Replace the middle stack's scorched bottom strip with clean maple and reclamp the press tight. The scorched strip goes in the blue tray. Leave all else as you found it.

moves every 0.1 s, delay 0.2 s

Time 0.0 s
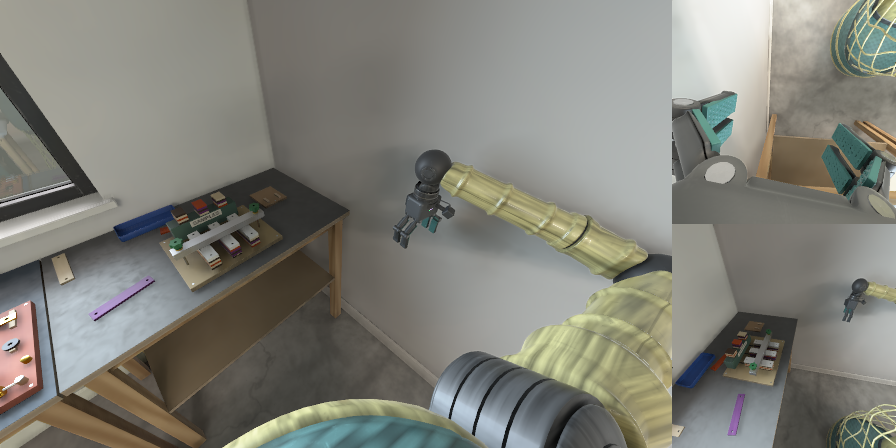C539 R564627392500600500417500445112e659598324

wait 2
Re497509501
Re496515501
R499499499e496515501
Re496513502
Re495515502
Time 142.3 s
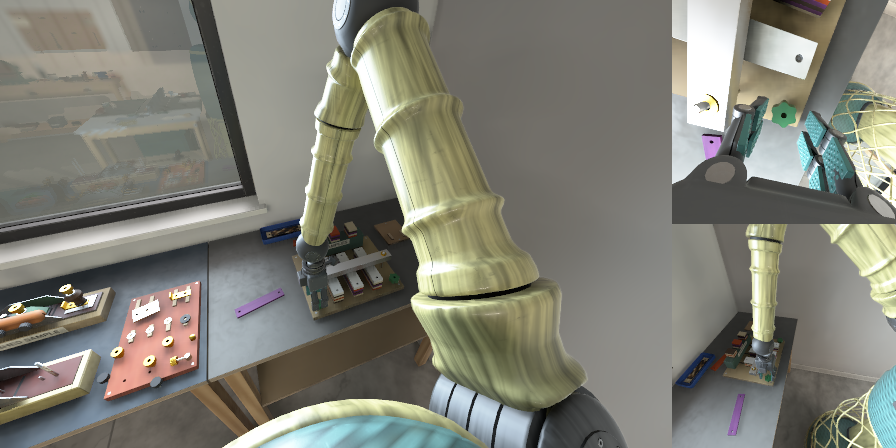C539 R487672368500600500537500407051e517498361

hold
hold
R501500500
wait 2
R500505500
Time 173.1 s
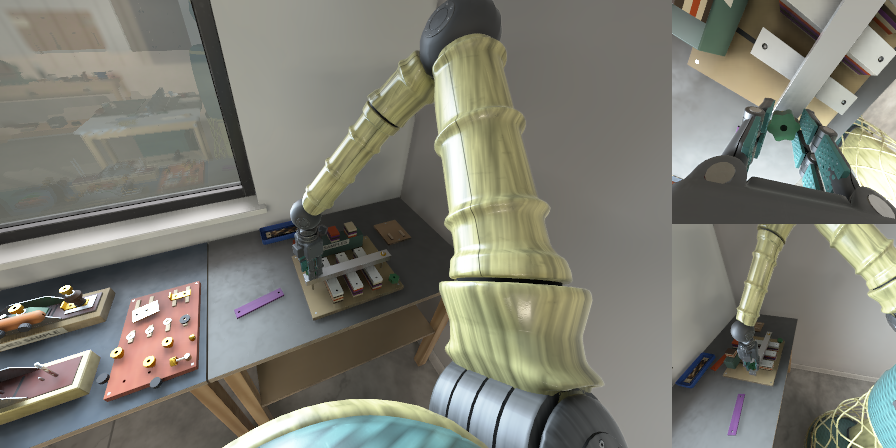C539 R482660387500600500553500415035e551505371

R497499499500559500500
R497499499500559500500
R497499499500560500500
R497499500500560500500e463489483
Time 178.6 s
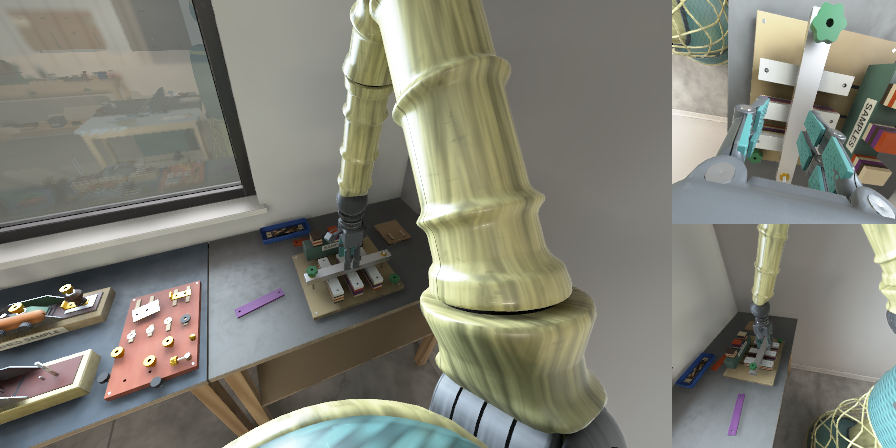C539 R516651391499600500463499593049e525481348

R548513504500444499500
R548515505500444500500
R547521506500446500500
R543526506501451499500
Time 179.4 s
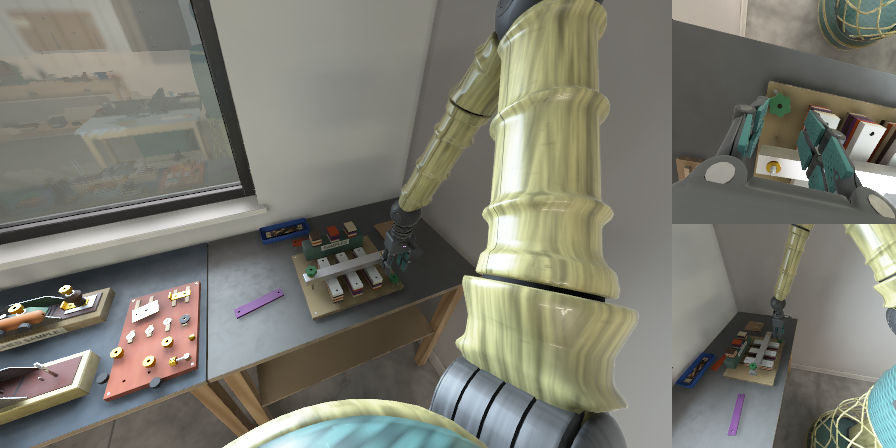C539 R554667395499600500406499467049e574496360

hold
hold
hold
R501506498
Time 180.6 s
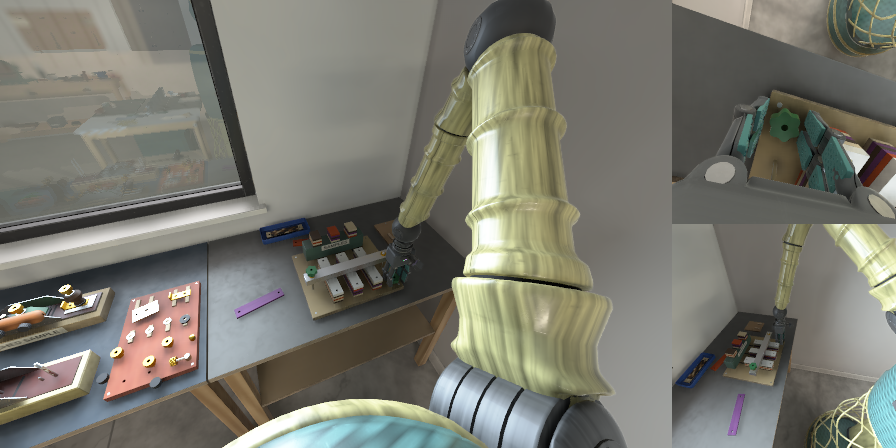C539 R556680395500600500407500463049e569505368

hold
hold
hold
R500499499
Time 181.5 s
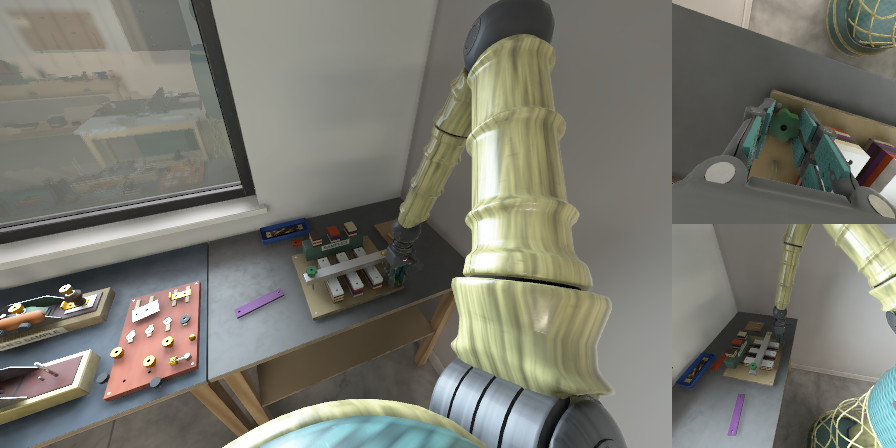C539 R556680395500600500407500463034e569506369

R497463503500486500500
R495458507500472500500e543480471
R493460511500459500500e554490471
R492468514500451500500e555502477
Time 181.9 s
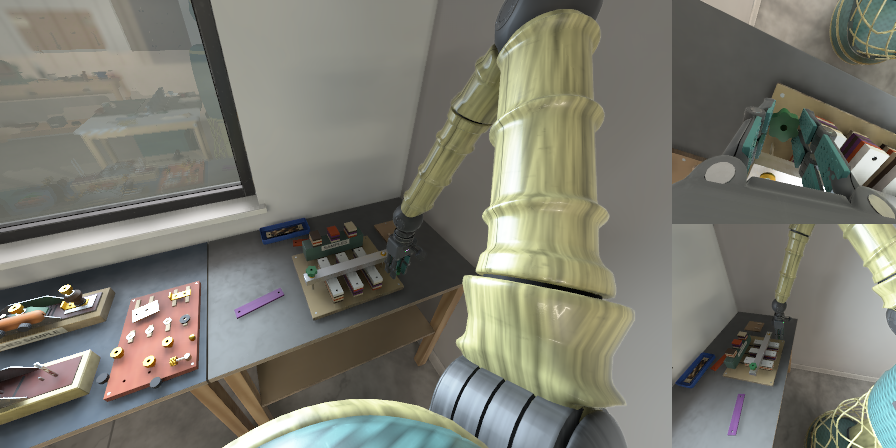C539 R556665397500600501419500442034e581496359

R491476515500448500500e551513485
R490483516500448499500e545520492
R491488516500448499500
R491493515500448500500
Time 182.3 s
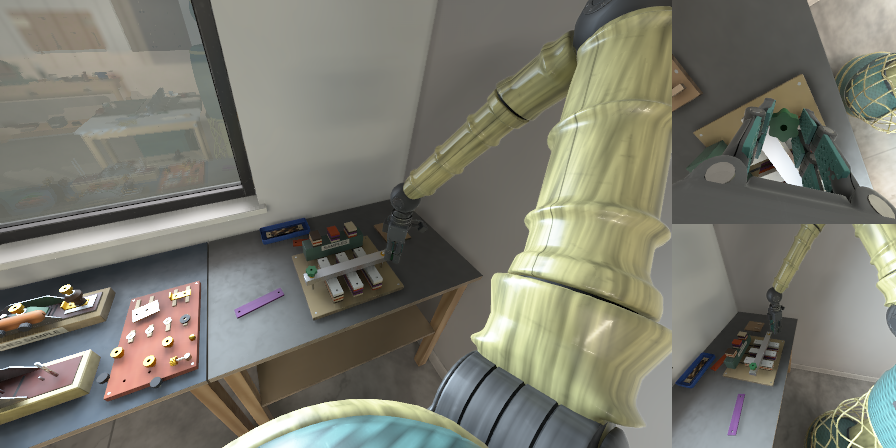C539 R552655402500600500471500404034e598498352

R491496514500448500500e527527502
R492500513500450500500e523528504
R493503512500454500500e517527506
R494507510500465500500
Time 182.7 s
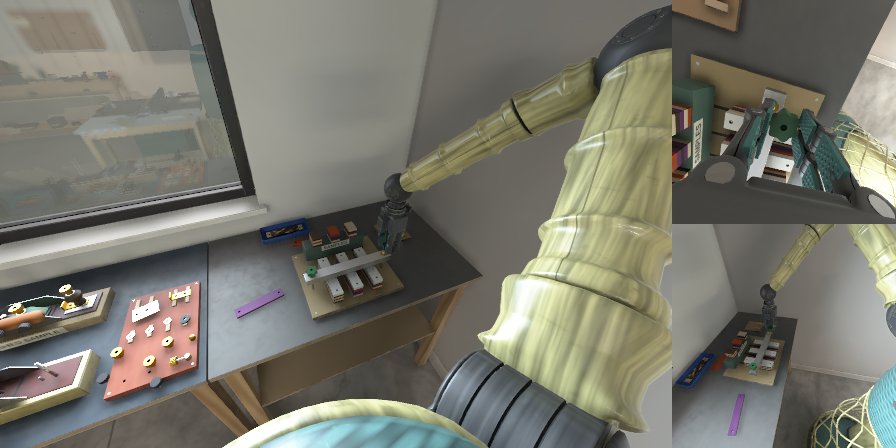C539 R549652409500600500545500411034e612509351

R496510506500478500500
R498509502501490500500
R498505499
hold
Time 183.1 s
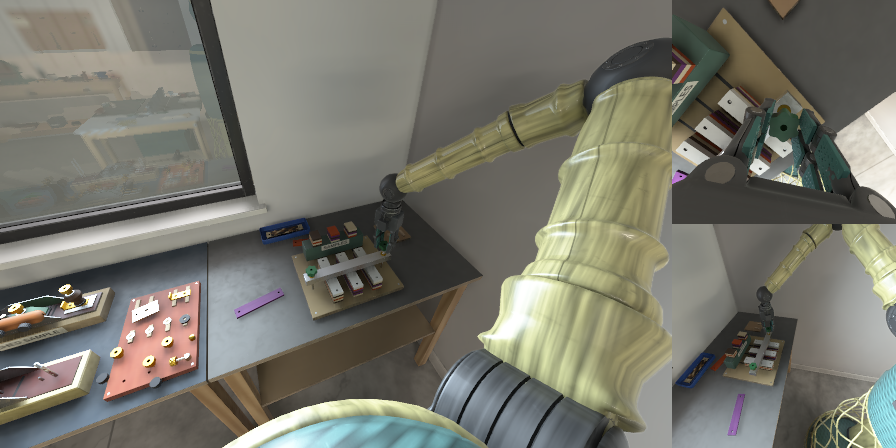C539 R547655412500600500580499440034e617518354

hold
R500499500
R500500500
hold
hold
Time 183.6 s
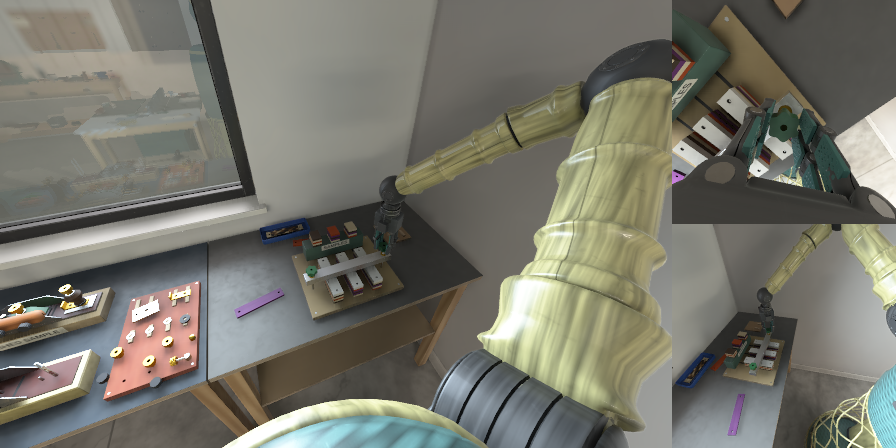C539 R547656412500600501580500440034e616518355

hold
R501500500
R502501501
R502502501
R501503500
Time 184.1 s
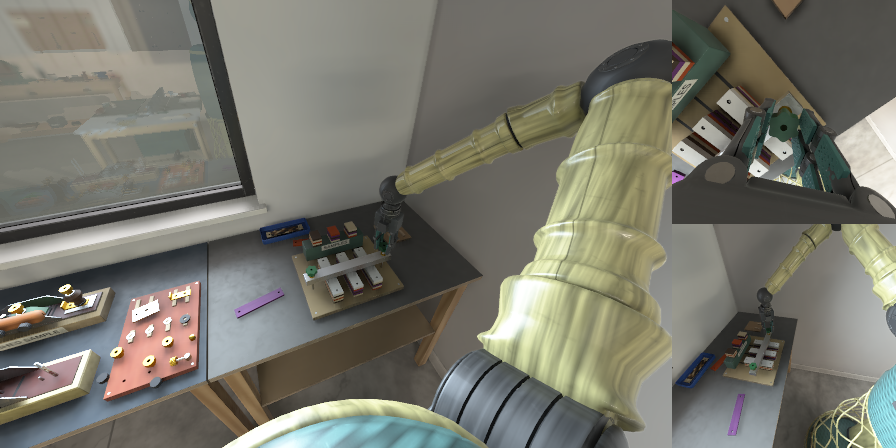C539 R547656412500600501580500440034e616518355

R500504499
R499504499
R499504500
R500504500e502506502
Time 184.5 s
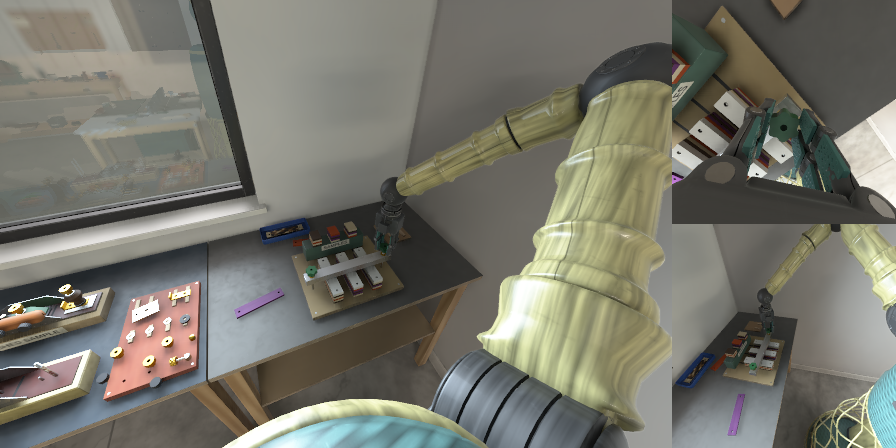C539 R548658413500600501580500440034e616519356

R500499500e500500500
hold
hold
hold
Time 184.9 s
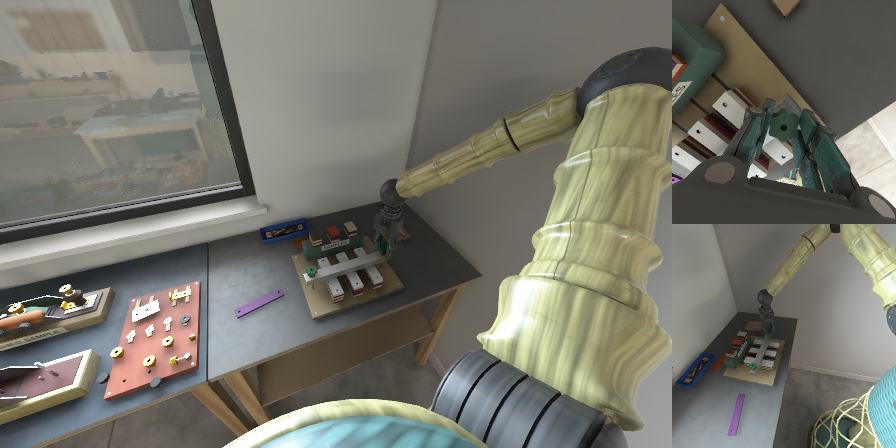C539 R547659413500600501580500440034e616520356

hold
hold
R500500500500520500500
R500500500500540500500e483485503
R500500499500551500500
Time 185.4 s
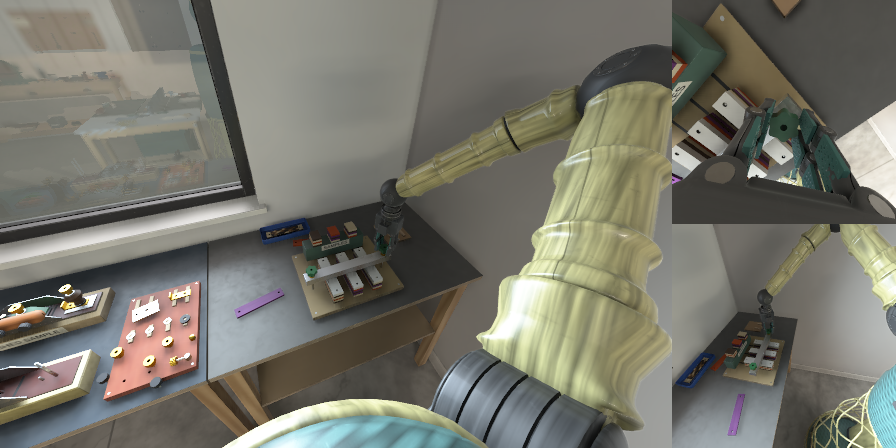C539 R547659413500600500580500440034e616520356

R500500499500555500500
R500500499500557500500e468477504
R500500499500557500500
R500500499500558500500
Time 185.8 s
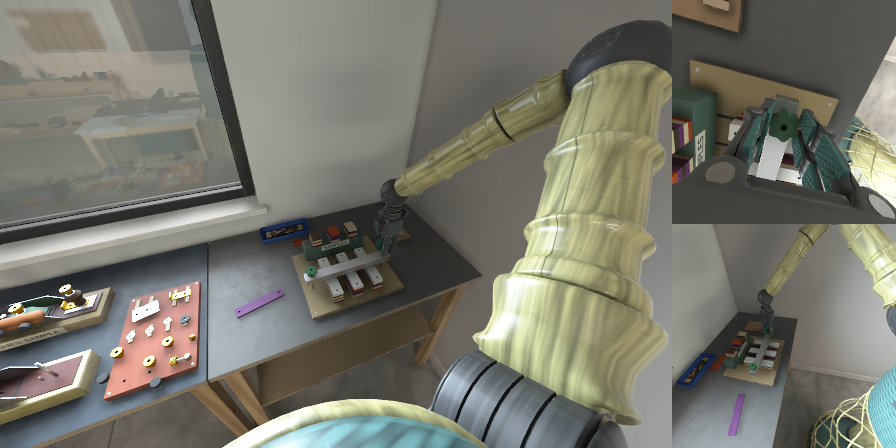C539 R547659413500600500524500403034e606512358

R500500499500558499500e457478504
R499500499499558499500
R499500499499558500500
R499500499499558500500
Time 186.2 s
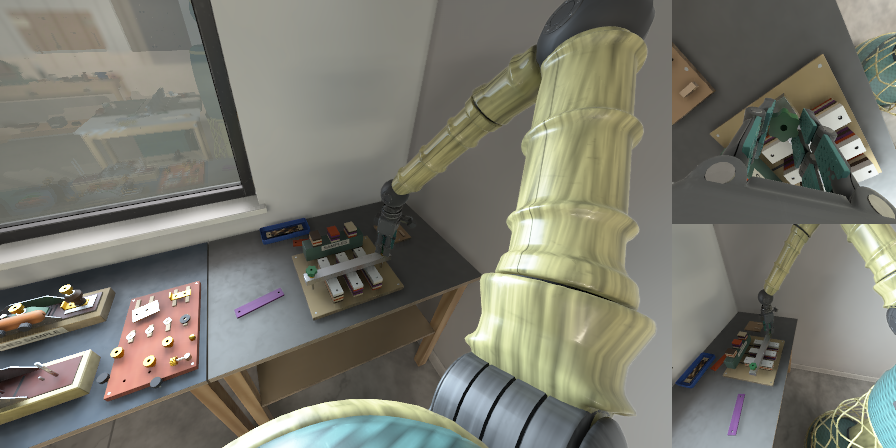C539 R548659413499600501442500419034e591502359

R499500499499558500500
R499500499499558500500e461491503
R499500499499558500500
R499500500499558500500
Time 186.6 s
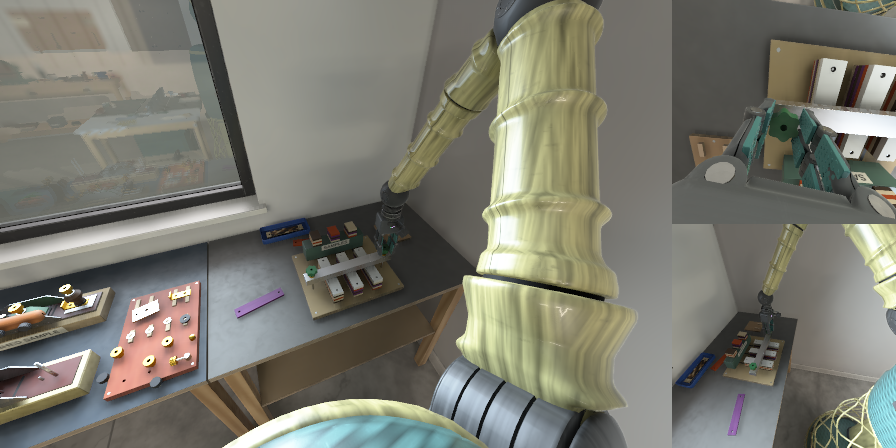C539 R547659412500600501400500491034e571495361

R499500500499558500500e467497501
R499500500500558500500
R499500500500558500500
R500499500500558500500e467500501
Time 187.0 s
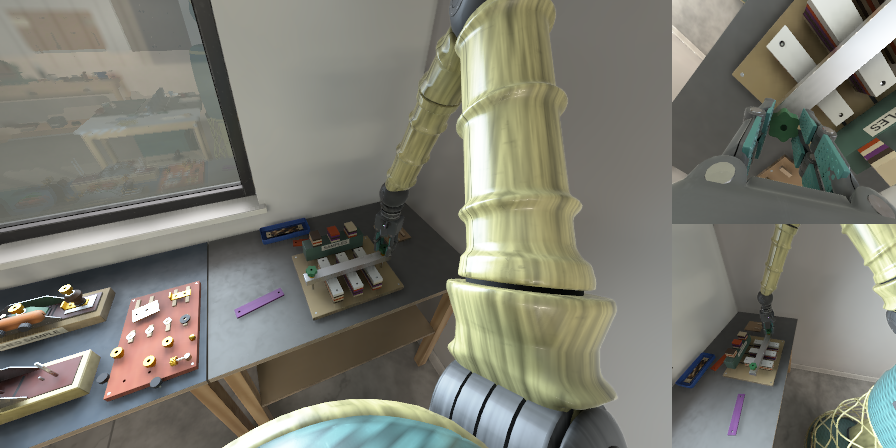C539 R547659412500600500429500570034e556493361

R500499500500558500500
R500499500500558499500e466502500
R500499500500557499500
R500499500500558499500
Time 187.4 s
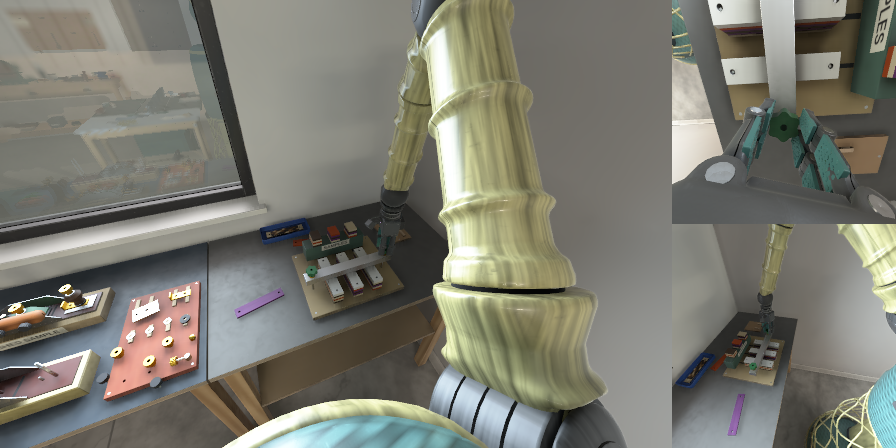C539 R547659412499600500508500600034e542493361

R500499500500558499500
R500499500500558500500
R501499500499557500500
R501498499499557500500e457514498
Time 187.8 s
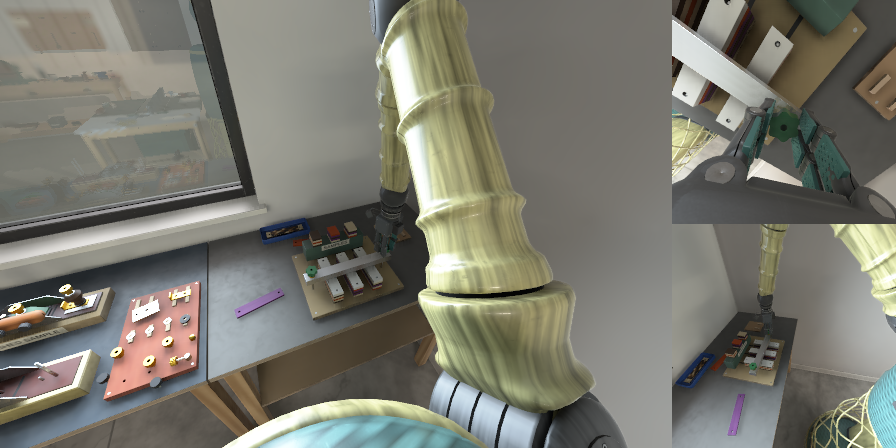C539 R547659412500600500581500559034e527495361

R501498499500557500500
R501497499500555500500
R500496499500550500500
R501495499500537500500e460520495
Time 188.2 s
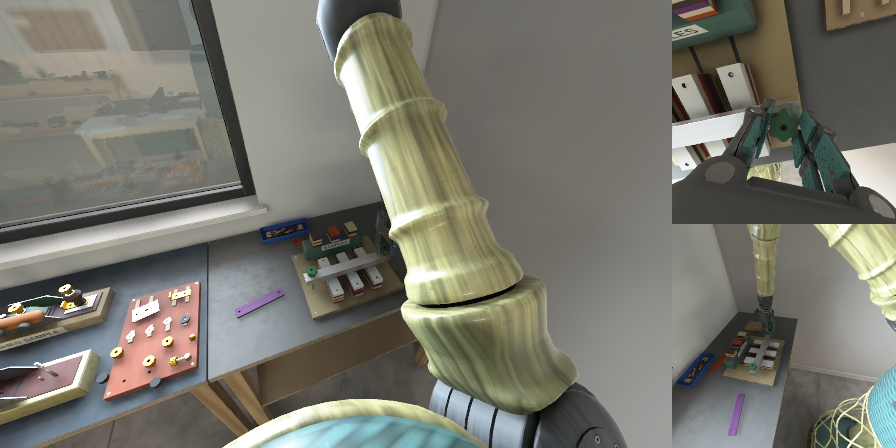C539 R547659412500600500597500477034e509500360

R501494499500524500500e442535492
R500493499500513500500e445537492
R500493499500505499500e469521494
R500493499e490504497
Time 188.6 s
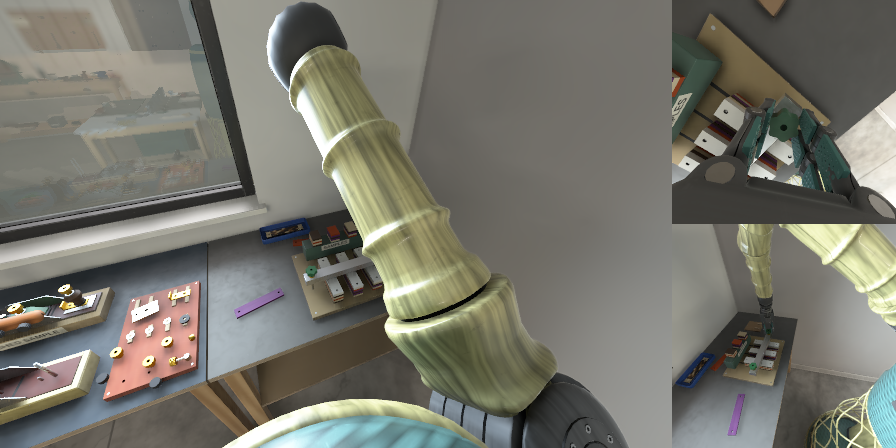C539 R547659412499600500570500428034e489511358

R501493499e496499497
hold
hold
R499499499
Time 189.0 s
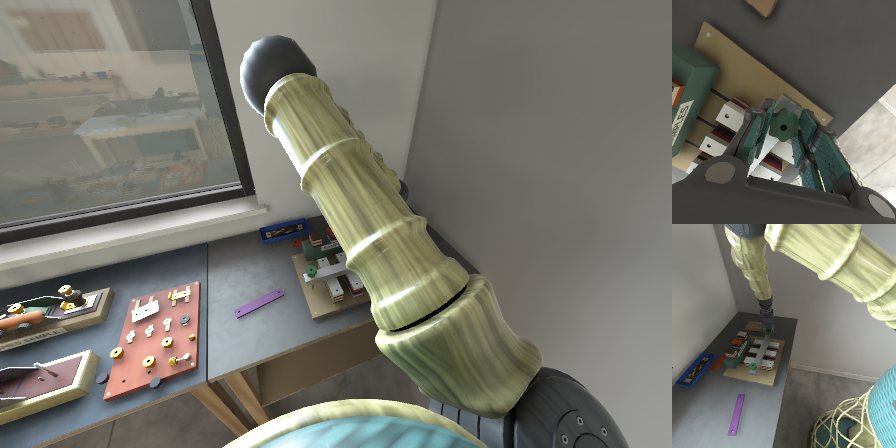C539 R547660412499600500566500425034e481517357

hold
R499499499500500500500
hold
hold
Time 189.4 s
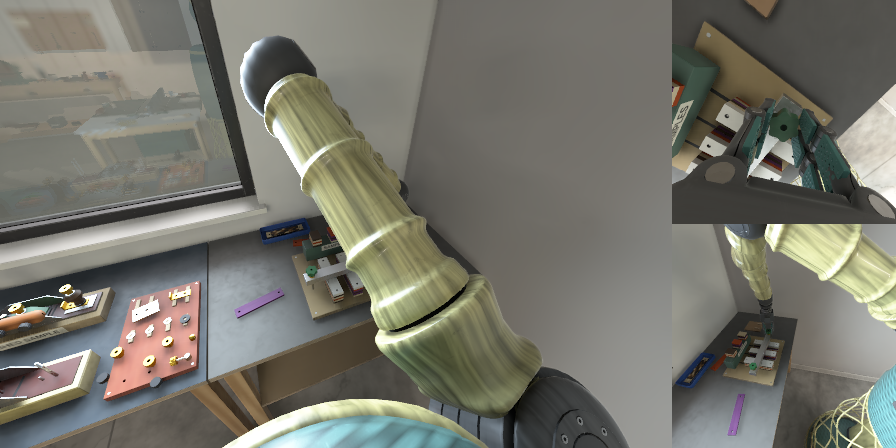C539 R547660413500600500566500425034e481517358

hold
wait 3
R500499499500500500516
hold
hold
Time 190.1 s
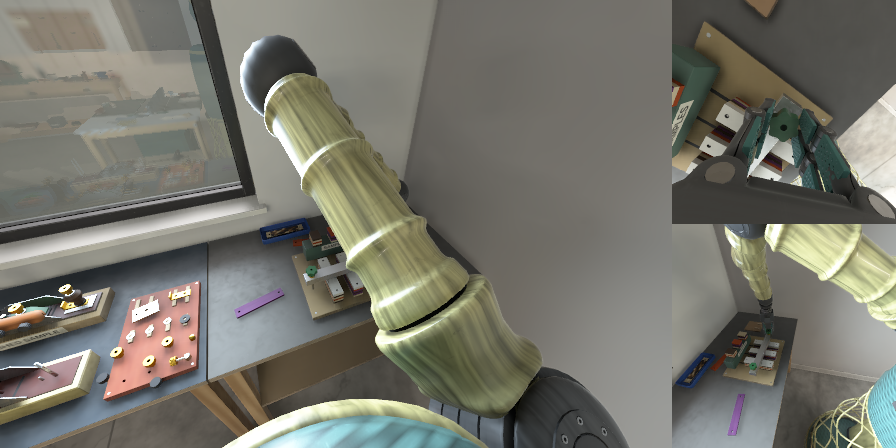C539 R547660412500600500566500425034e482517358

R500500500
R500499500500495500500
R500496500500478500500
R500494499500462500500
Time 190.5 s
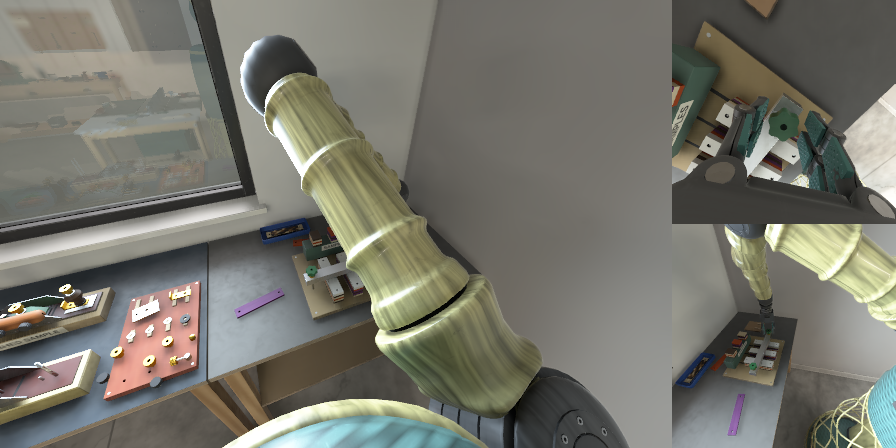C539 R547660412500600500566500425050e482517358

R500496499500451500500e522480501
R500499500500445500500e528480503
R500501500500443500500
R500500500500442500500
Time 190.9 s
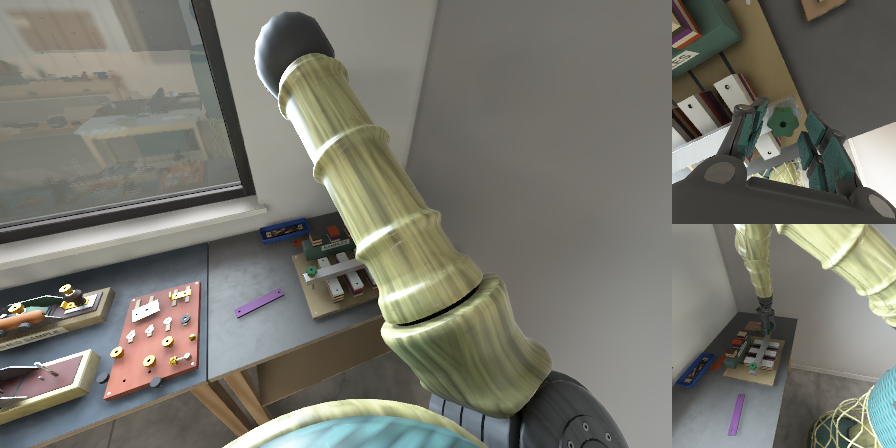C539 R547658412500600500597500475050e488511358

R500499499500442500500
R500499499500443500500
R500500500500443500500
R499500500500442500500
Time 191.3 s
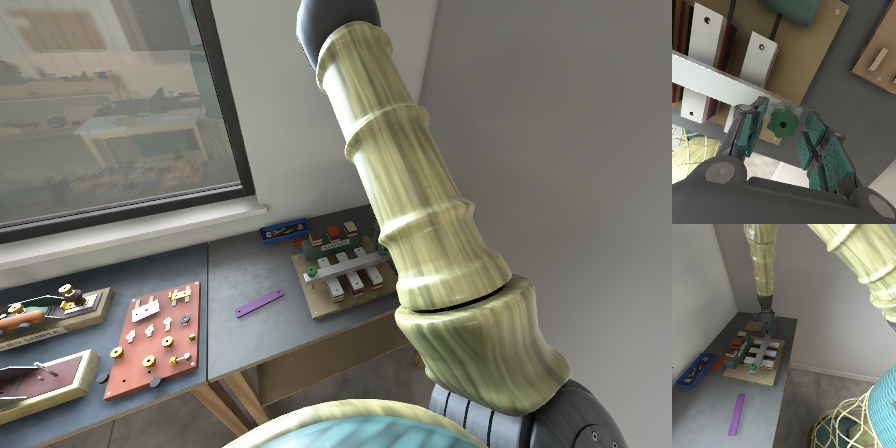C539 R547658412500600500582500557050e504502359

R499500500500443500500
R500500499500443500500
R500500499500443500500
R500500500500443500500
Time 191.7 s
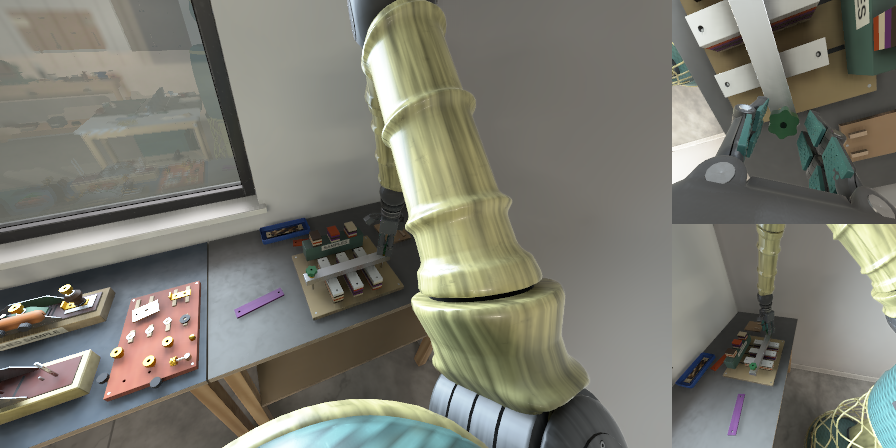C539 R547658412500600500511500599050e521495360

R499500500500442500500
R500500500500443500500
R500500499500443500500
R500499499500443500500
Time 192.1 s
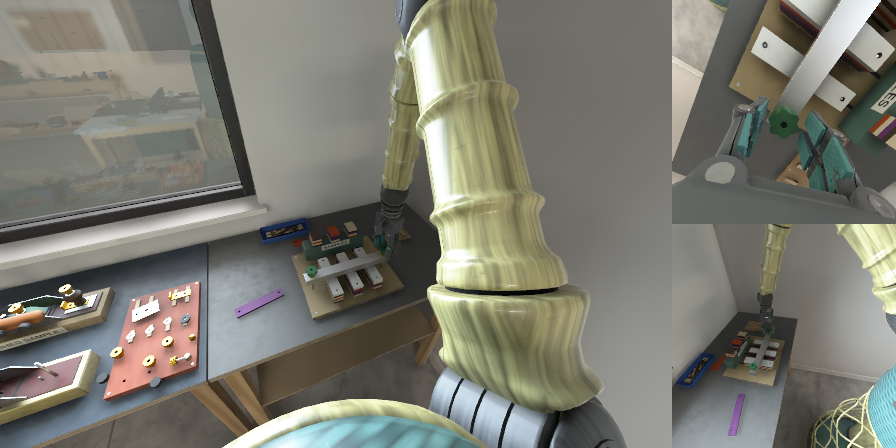C539 R547659413500600501431500573050e537492361

R499500499500443500500
R499500500500443500500
R500500500500443500500
R500500499500443500500
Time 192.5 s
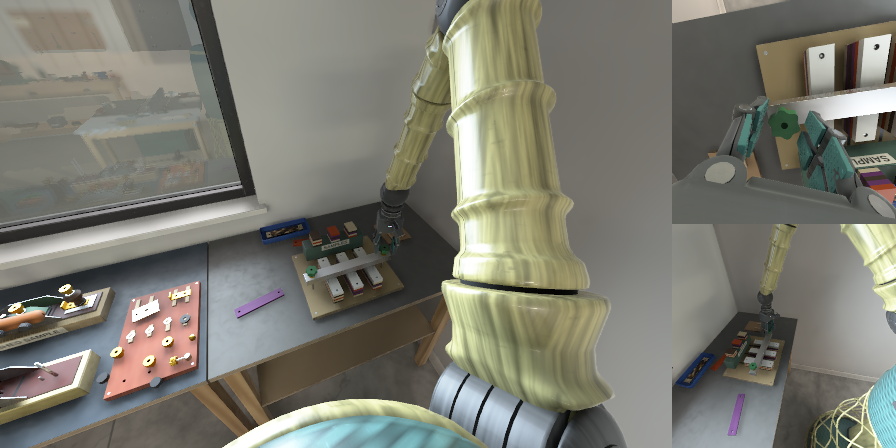C539 R547659413500600500400500496050e552492361

R500500499500443500500
R500500499500443500500
R499500500500443500500
R499500500500443500500e542513498
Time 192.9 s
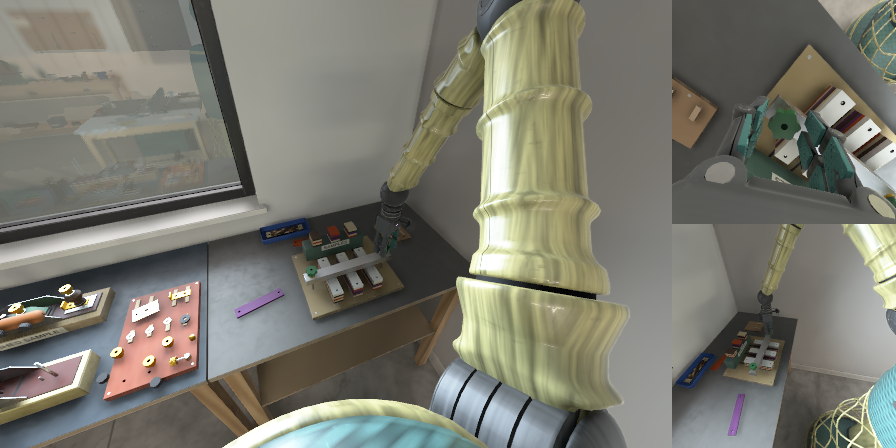C539 R547659413500600500438500422050e567494361

R500500500500443500500
R500500499501443500500
R499500499501443500500e543520496
R499500499500448500500
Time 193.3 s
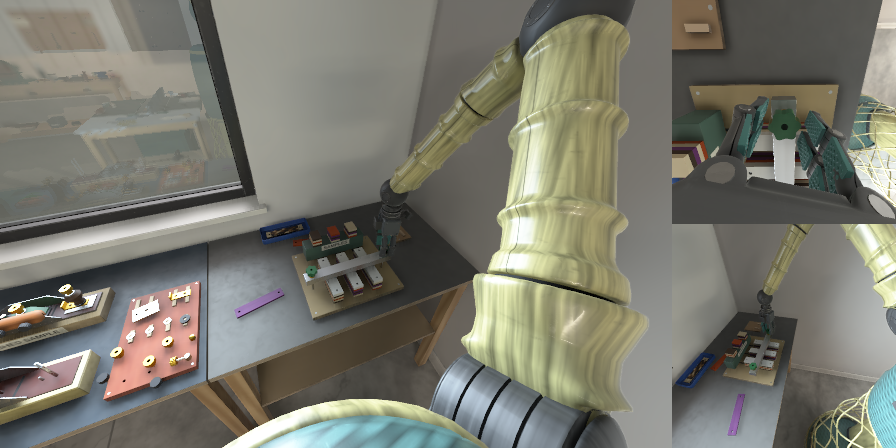C539 R547659413500600500529500404050e589501359

R499500500500462500500
R499500500500476500475
R499500500500489500500
hold
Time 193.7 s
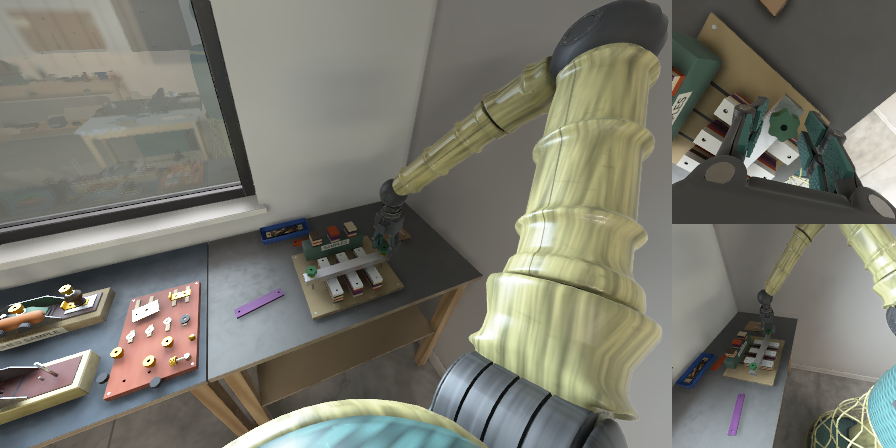C539 R547659413500600500576500434050e600508358

hold
R499499500
hold
hold
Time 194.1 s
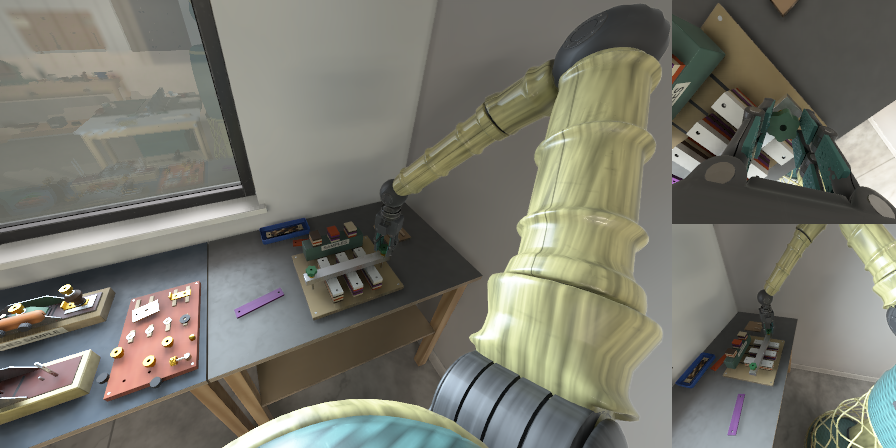C539 R547659413500600500579500439035e602509359

hold
R499499500500520500500
R499499500500541500500
R498499500500553500500e465480503
R498499500500557500500
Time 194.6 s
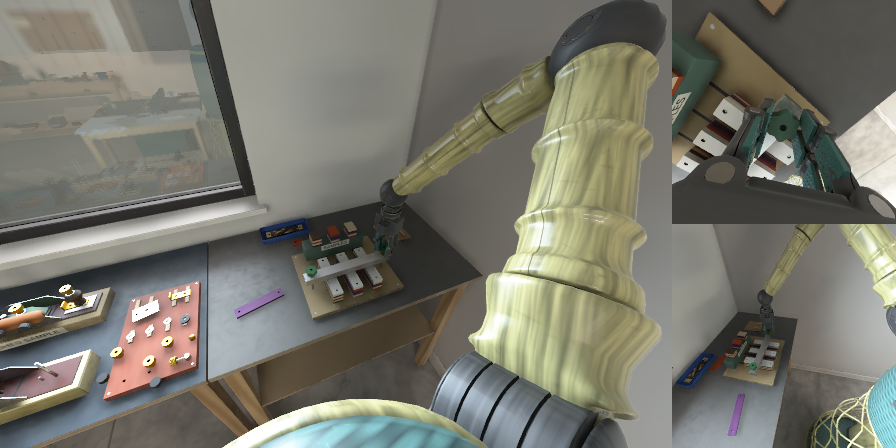C539 R547659413500600500566500425035e599508359

R499499500500558500500
R499499500500559499500
R499498500500559499500
R499498501500559499500
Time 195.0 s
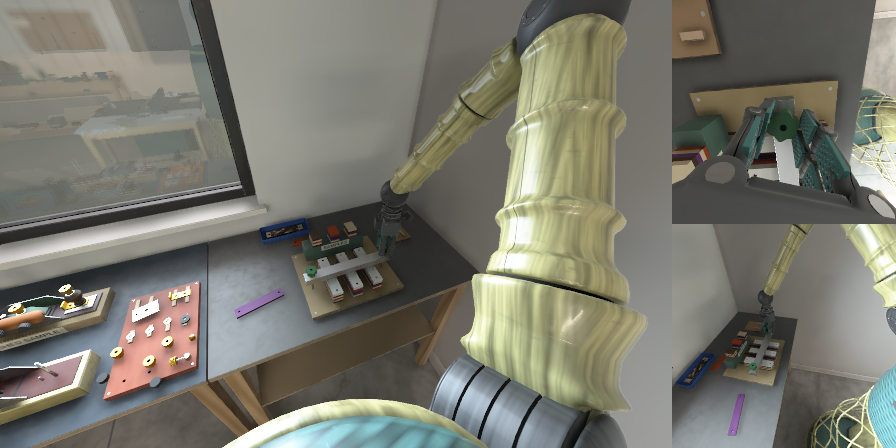C539 R547659412499600500490500401035e584500360

R499498501500559499500
R499498501500559499500e463493501
R500498501500559499500
R500498501500559500500
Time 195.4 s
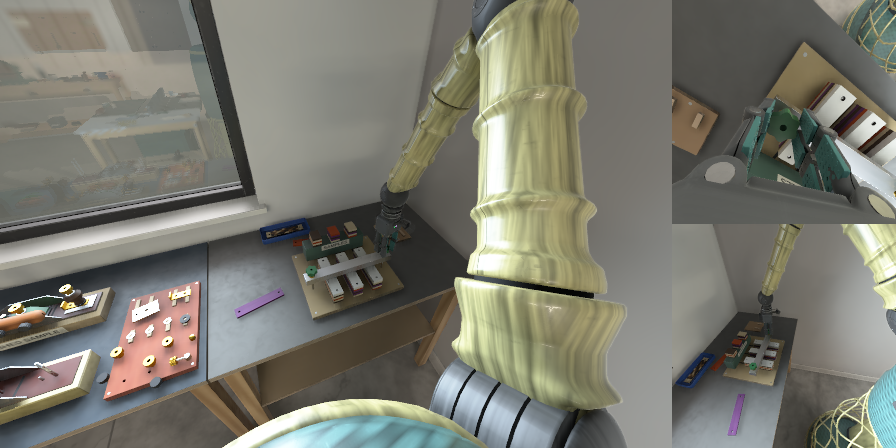C539 R547659412499600500417500444035e565494361

R500498501500559500500
R500498501500559500500
R500498501500559500500
R500498500500559500500
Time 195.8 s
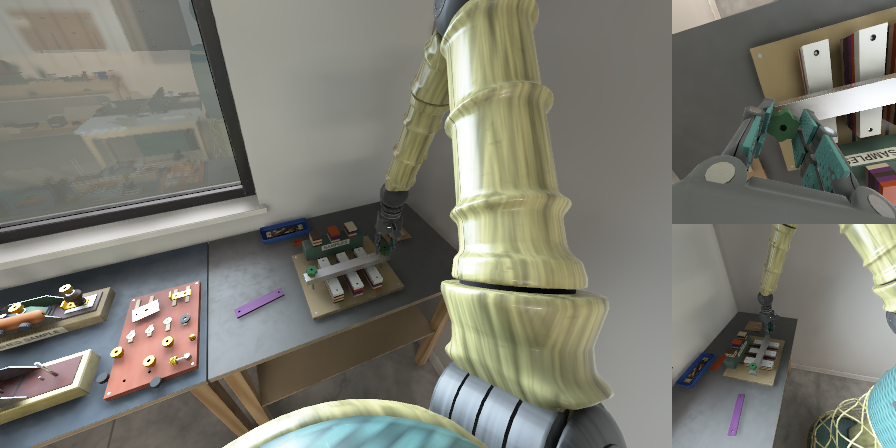C539 R547659412500600500403499526035e552493361

R501498500500558500500
R501498500500558500500
R501498500500559500500
R501498499500559500500
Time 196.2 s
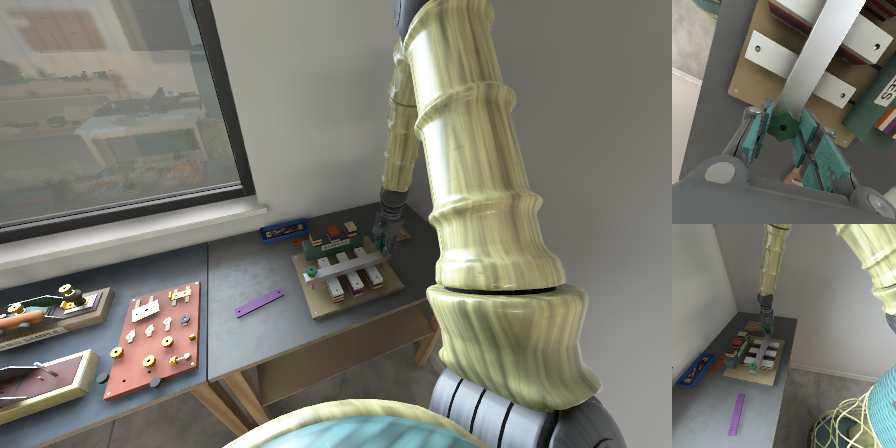C539 R547660412499600500457499590035e537493361

R501498499499559500500
R501498499499559499500
R500497499499559499500
R500497499499559500500
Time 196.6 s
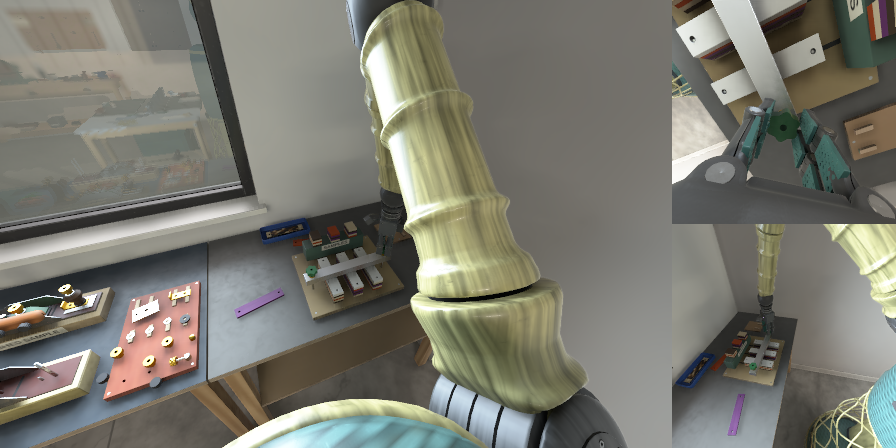C539 R547660412499600501541500591035e521496361

R500497498499558500500
R500497498499558500500
R500497498499558500500
R499497498500557500500
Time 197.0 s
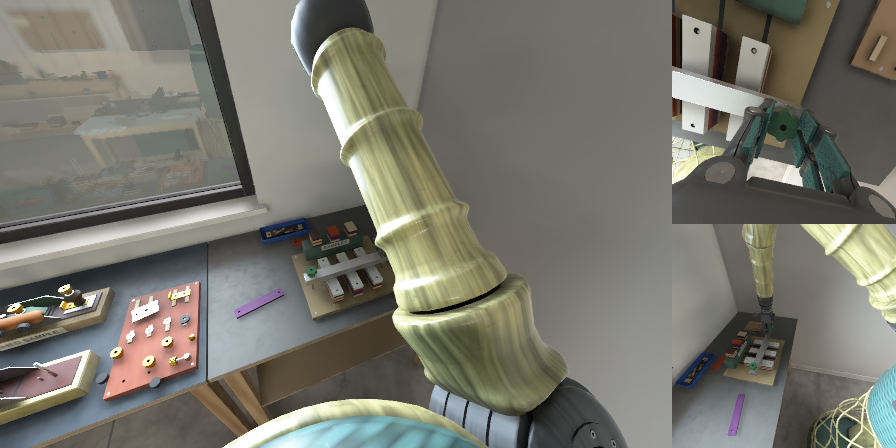C539 R547660412500600501596500528035e502503359

R499497499500554500500
R499497499500549500500
R499497499500537500500
R499497499500524501515
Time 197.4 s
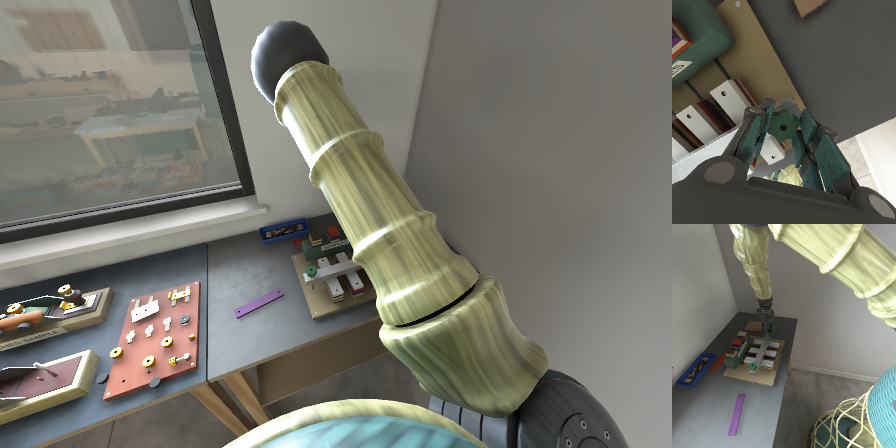C539 R547660412500600500586500449035e486513358

R499497499500512501500
R499497499500504500500
hold
hold
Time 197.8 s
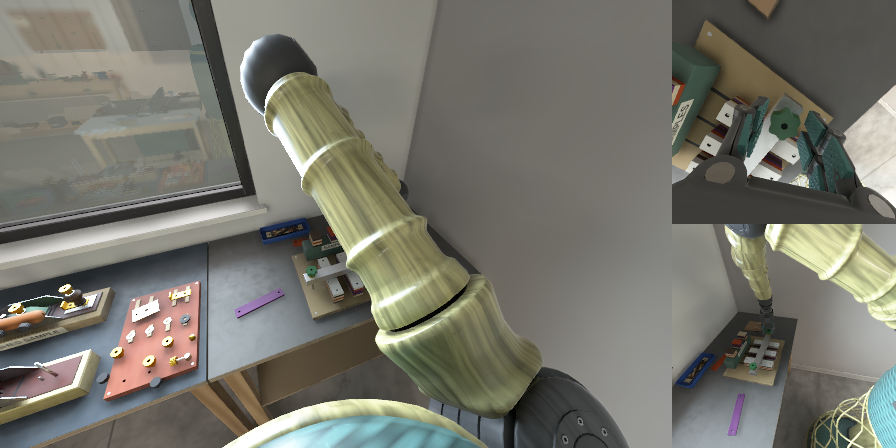C539 R547659412500600500566500425050e482517358

hold
hold
hold
R501499500
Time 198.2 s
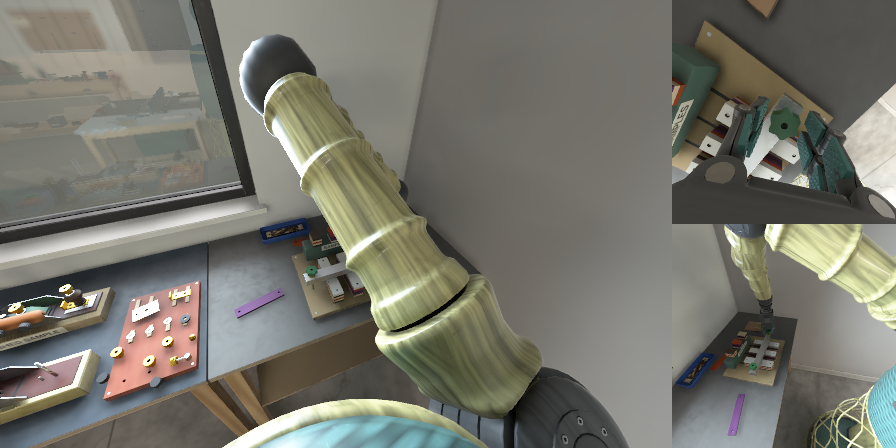C539 R547659412500600500566500425050e481517358

hold
hold
hold
hold
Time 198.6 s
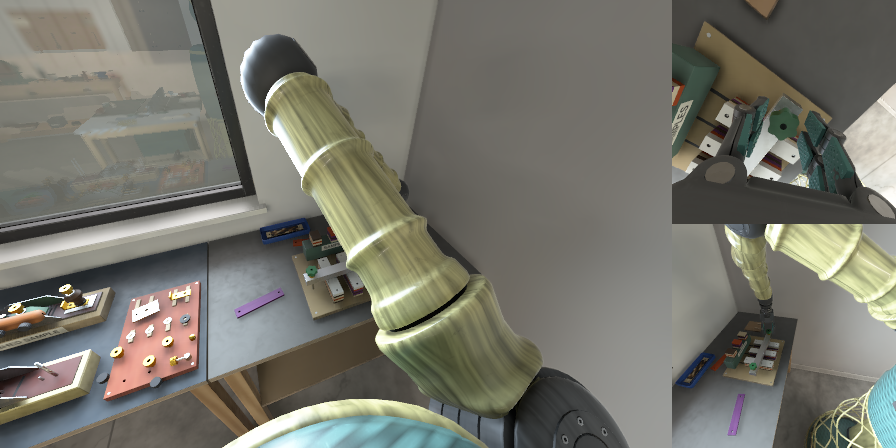C539 R547659412500600500566500425050e482517358

R500500499500482500500
R500500499500464500500e515487502
R500499500500452500500
R500500500500446500500
R499499500500443500500
